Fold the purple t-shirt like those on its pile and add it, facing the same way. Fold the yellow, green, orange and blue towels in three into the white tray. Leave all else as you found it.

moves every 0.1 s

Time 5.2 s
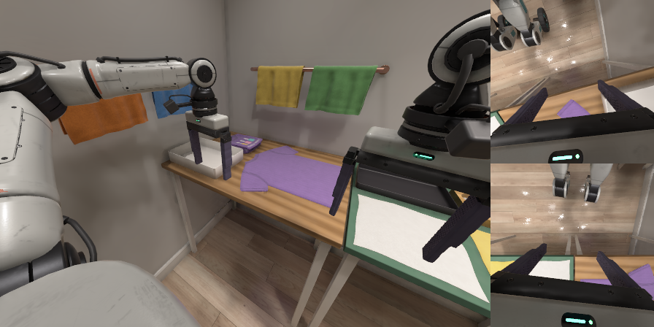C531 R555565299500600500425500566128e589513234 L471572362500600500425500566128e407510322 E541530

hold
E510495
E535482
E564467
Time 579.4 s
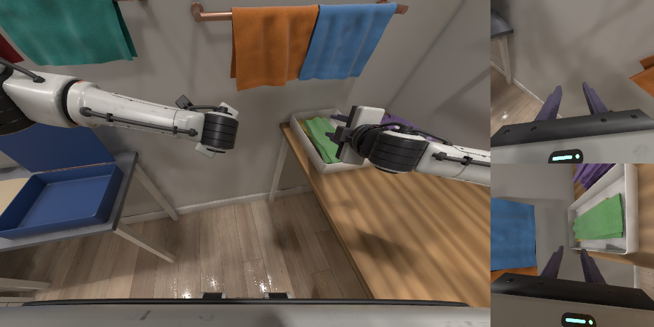C551 R565583359508545589489589456044e625542262 L472589361481558579551437559053e414526300 E500550

R486495510512497500500 L509493505514501494500
R487495510512497499500 L509493505514501494500
R487494510511497499500 L509492505514501494497
R487494510511497499500e494505509 L511493505514501494500
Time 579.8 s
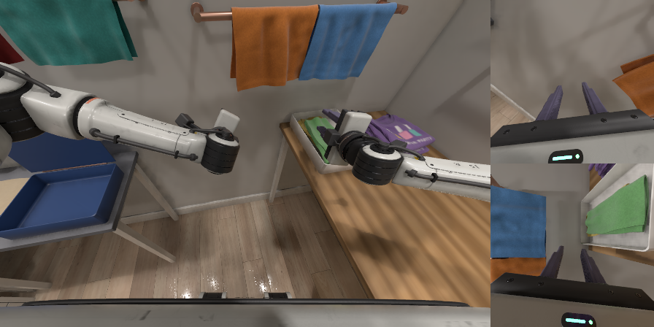C551 R559580364505528596491596472044e622547265 L476585363487541590545422543050e415530301 E500550

R488493510512497499500e494507508 L510492505514501494500
R488493510512497500500 L510492506514501494500
R488494510511497500500 L510492506514501494500
R488493510511497499500 L511491506514501494500
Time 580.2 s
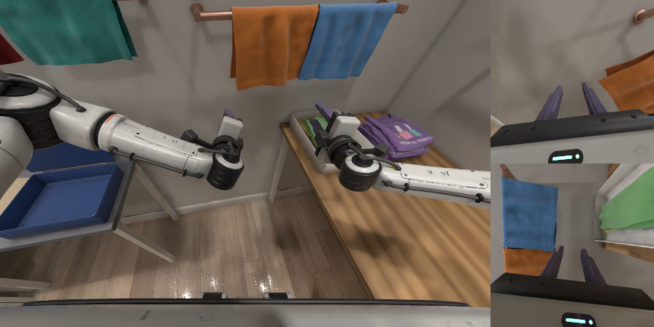C551 R554577368500511599493599489044e619550269 L481581365491522597537410524050e418534302 E500550

R488493510511497499500 L511491505514501494497
R489494509511497499500 L511491505514501494500
R489493509511497499500 L511491506514501494500e514509502
R490493509511497500500 L512490506513501494500e515509502
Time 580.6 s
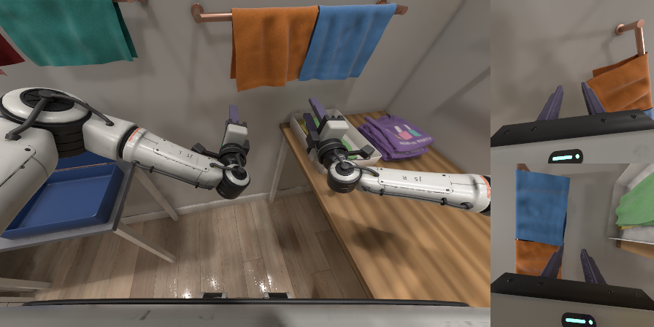C551 R549574373496493600495600506044e616555272 L486578368494501600528404503047e424540303 E500550

R490493509511497500500 L511490506513501494500e516508502
R490494509510497499500 L511491506512501495500e514510501
R491492508510497499500 L511489506512501495500e513512500
R491493507509497499500 L511490505512501494500e516511500
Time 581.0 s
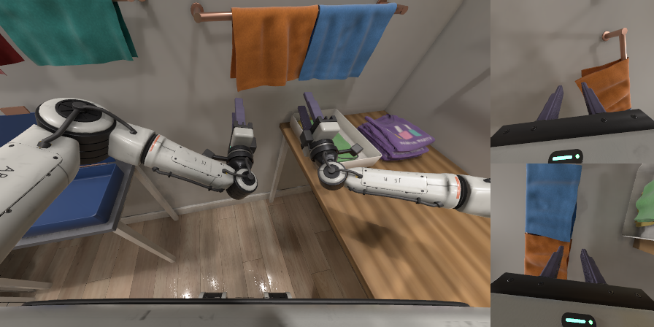C551 R545571376491478597495597522044e612559275 L491573371494483598520403484047e430544304 E500550

R492494508509498500500 L511492505511501495500e517510500
R493493508509498500500 L511491506511501495500e511516498
R493493507509497499500 L509491505511501495500e510520497
R494494507508498499500 L509491505510500496500e512516497
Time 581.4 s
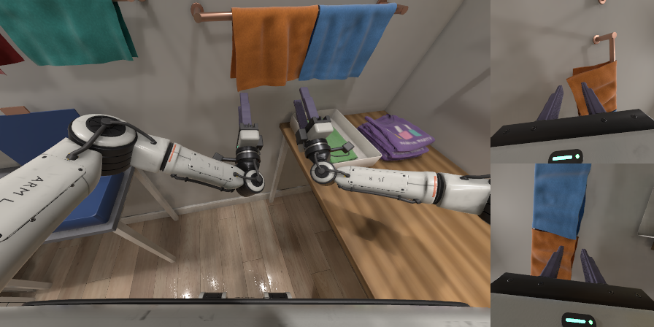C551 R541568380487465593495594535044e608561278 L496569373493467594512406468047e436551303 E500550

R494494507508498500500 L510492505510501496497e513515497
R494494506508498500500 L509492505510501496497e514512497
R494495505507498499500 L508493504508501496500e513509497
R497497503 L505495502504501498500
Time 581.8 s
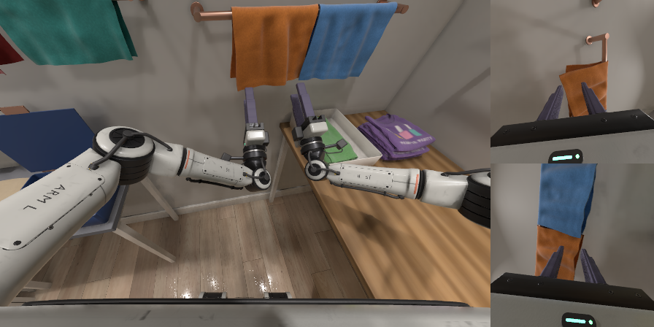C551 R539565382484455588494589545044e603563281 L499565375492455589506411455045e442556301 E500550

L502498501501500500497
L500500500
R500500500
L500500500
hold
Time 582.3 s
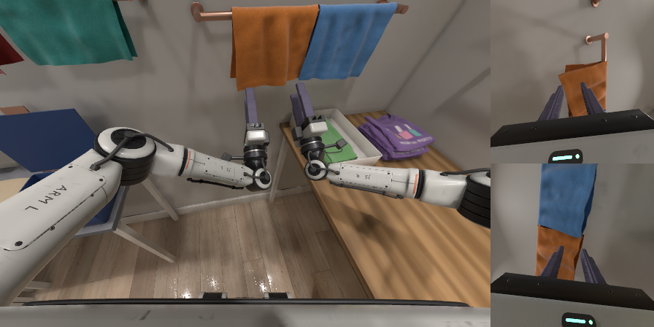C551 R539565382484455588494589545044e603563282 L500565375492455589506411455044e443556301 E500550

hold
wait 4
L501500501
hold
hold
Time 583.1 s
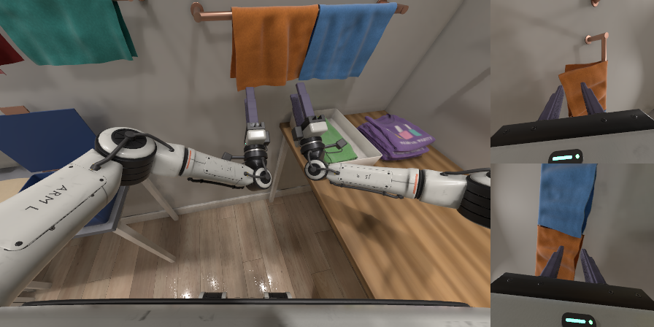C551 R539565382485455588494589545044e603563282 L500565375492455589506411455044e443556301 E500550

hold
L500501504
L500501509
L500500512
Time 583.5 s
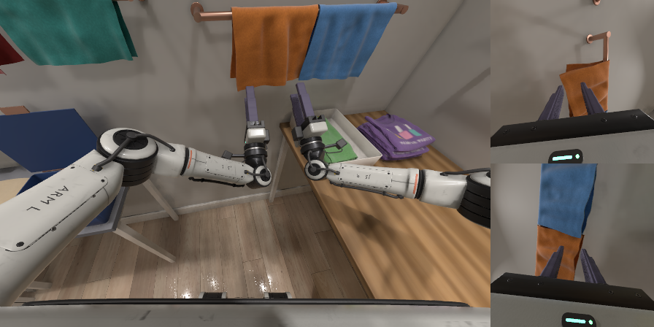C551 R539565382485455588494589545044e603563281 L500565378492455589506411455044e444557301 E500550

L499500513
L499500514
L498500515
L498499515
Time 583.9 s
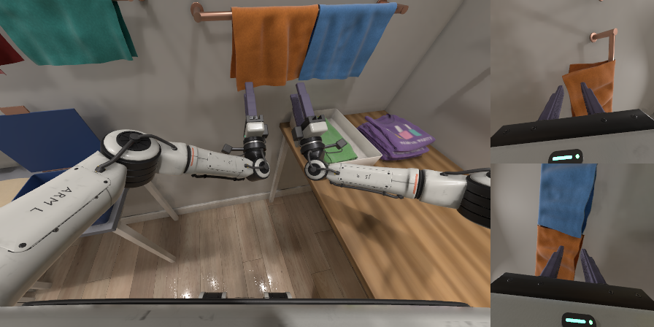C551 R539565382485455588494589545044e603563282 L499565384492454589506411455044e445557301 E500550

L498498515
L498496513
L497495511
L498493509
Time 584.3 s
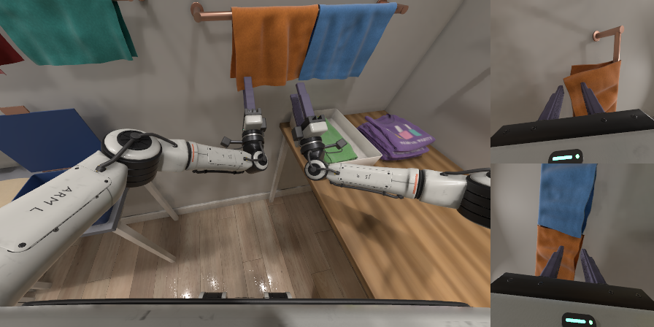C551 R539565382485455588494589545044e603563282 L498563390492455589506411455044e446557301 E500550

L499492507
L499494504
hold
hold
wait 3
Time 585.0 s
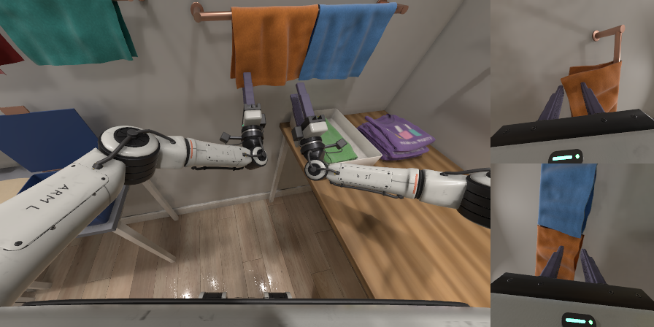C551 R539565382485455588494589545044e603563282 L498561391492455589506411455044e445556301 E500550

hold
L500500500500500499492
hold
L501500499500500500500
hold
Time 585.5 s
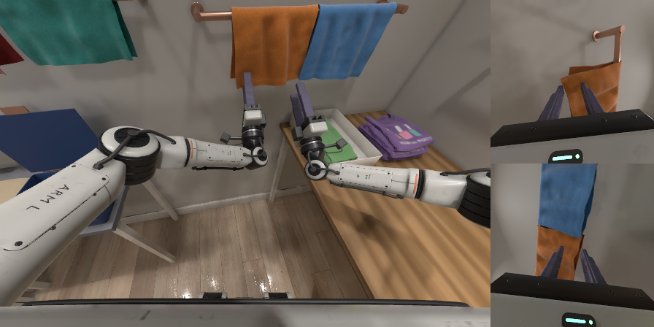C551 R539565382485455588494589545044e603563282 L498561391491455589506411455038e445556301 E500550

L500500500
L500500500500500500503
L500500500500500500495
hold
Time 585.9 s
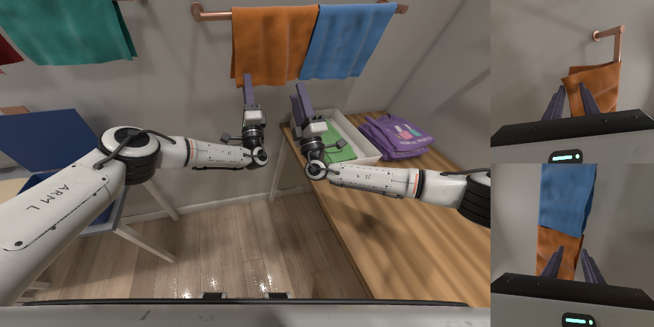C551 R539565382485455588494589545044e603563282 L498561391492455589506411455039e445556301 E500550

hold
hold
hold
hold
L500500500500500500490
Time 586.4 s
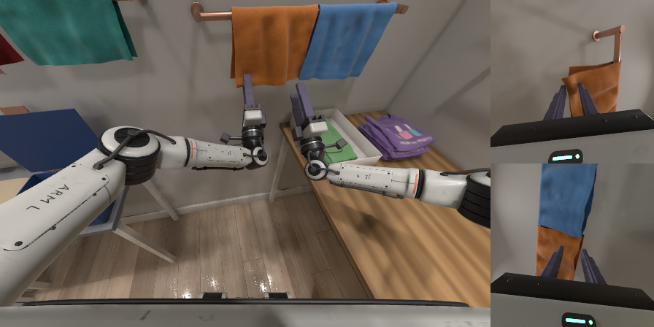C551 R539565382485455588494589545044e603563282 L498561391492455589506411455029e445556301 E500550

hold
L500500500500500500496
hold
hold
hold
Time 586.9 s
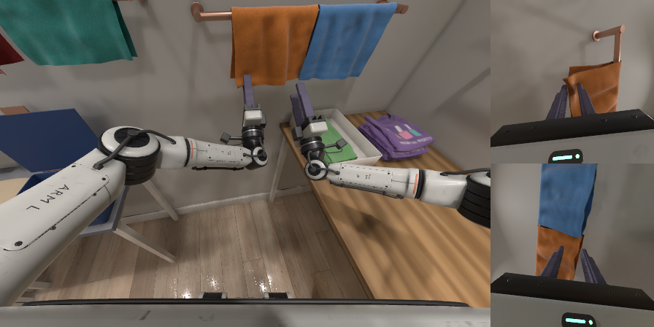C551 R539565382485455588494589545044e603563282 L498561391491455589506411455025e445556301 E500550

L500500500500500500492
hold
hold
hold
L500500500500500500494
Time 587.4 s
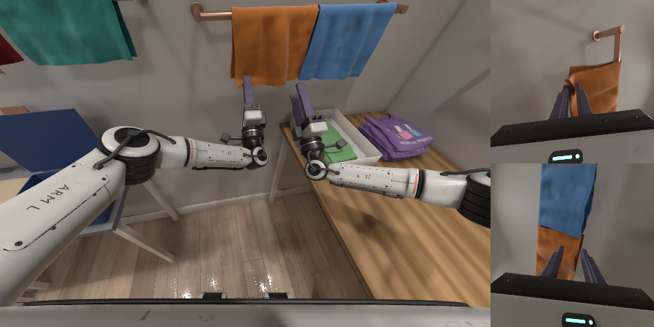C551 R539565382485455588494589545044e603563282 L498561391492455589506411455011e445556301 E500550

hold
hold
hold
L500500500500500500495
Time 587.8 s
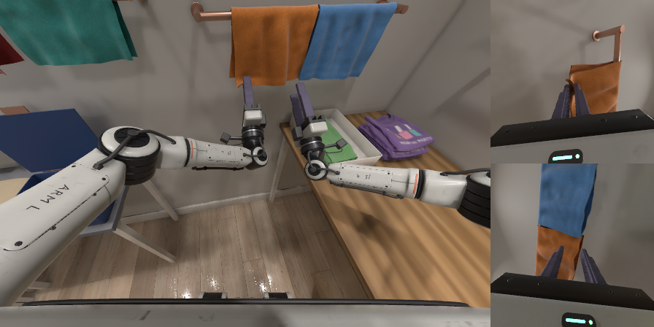C551 R539565382485455588494589545044e603563282 L498561391492455589506411455007e445556301 E500550

hold
hold
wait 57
L499499496e498495501
L499498492499500500500
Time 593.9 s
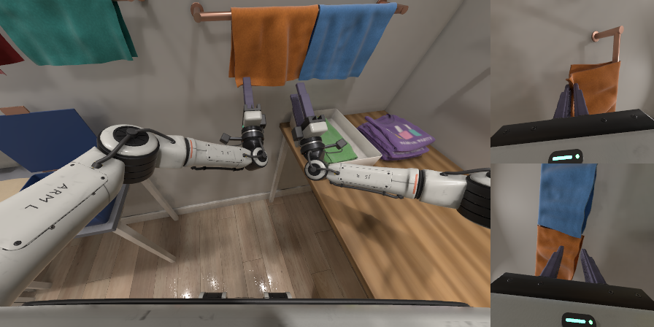C551 R539565382485455588494589545044e603563281 L498561390492455589506411455007e445555301 E500550

L499498489498500500500
L498498488498500500500
L498497488498500500500
L498497488
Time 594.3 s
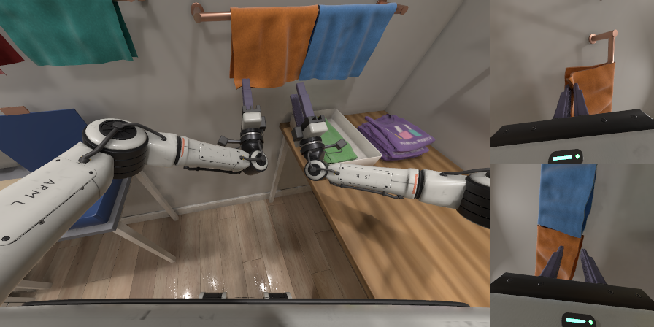C551 R539566382484455588494589545044e603563282 L497560385492458590506409458007e441553302 E500550

L499498489499500499500
L499498491499500499500
L499499495499499500500
hold
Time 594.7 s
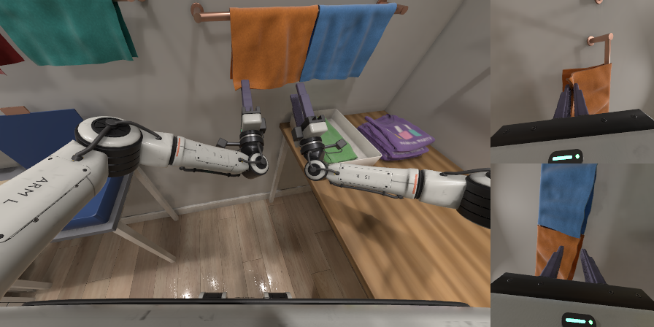C551 R539566382484455588494589545044e603563282 L497560381491460591505409460008e439552303 E500550

hold
hold
hold
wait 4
R499499504
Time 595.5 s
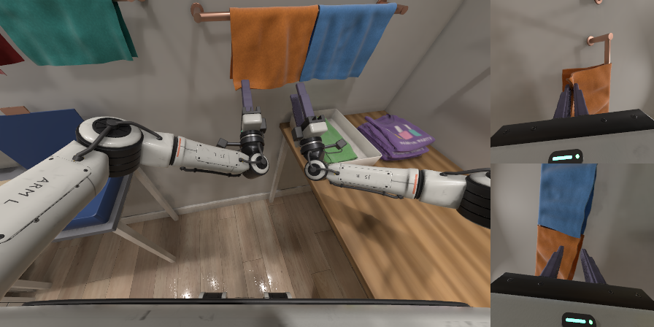C551 R539566382485455588494589545044e603563282 L497560381491459591505409460008e439552302 E500550

R498497508
R497496510
R496496511
R497496512
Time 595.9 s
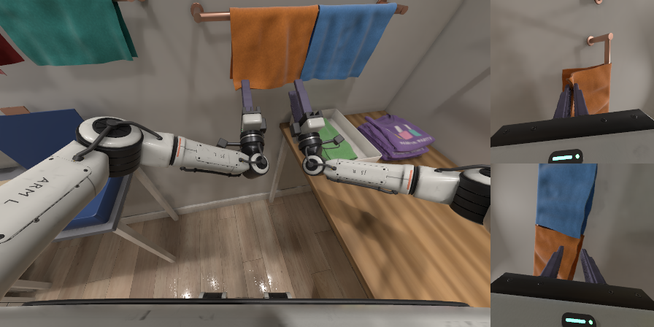C551 R538564387484455588494589545044e600563283 L497560381491459591505409460008e439552302 E500550

R498495513
R497496513
R497496513
R498495511
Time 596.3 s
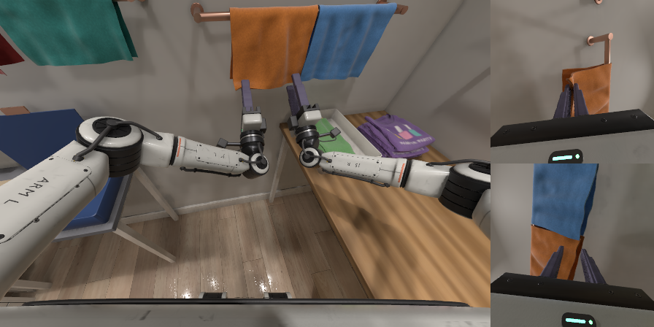C551 R536562392484455588494589545044e597563286 L497560381491459591505409460008e439552302 E500550

R499494509
R498493507
R498492506
R499495504
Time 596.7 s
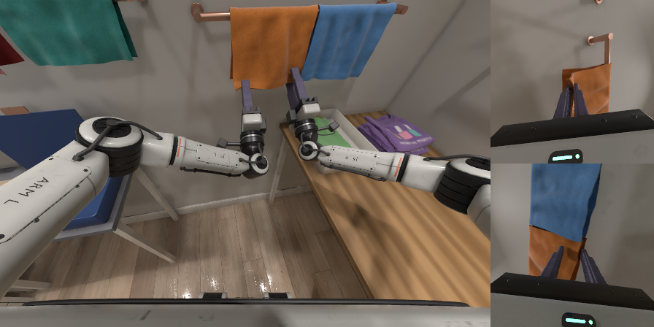C551 R536559396485455588494589545044e596562287 L497560381491459591505409460008e439552302 E500550

hold
hold
R500500499
hold
hold
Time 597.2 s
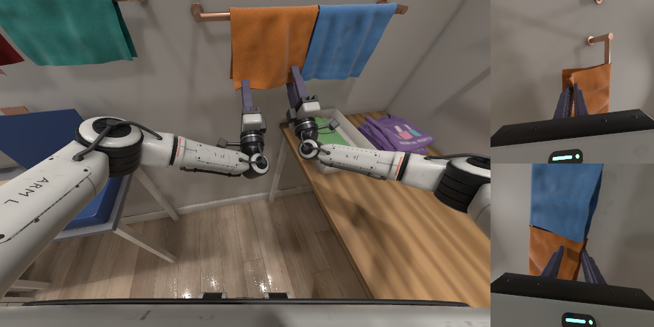C551 R536559396485455588494589545044e596561288 L497560381491459591505409460008e439552302 E500550

R500500500500500500495
hold
hold
hold
R500500500500500500490
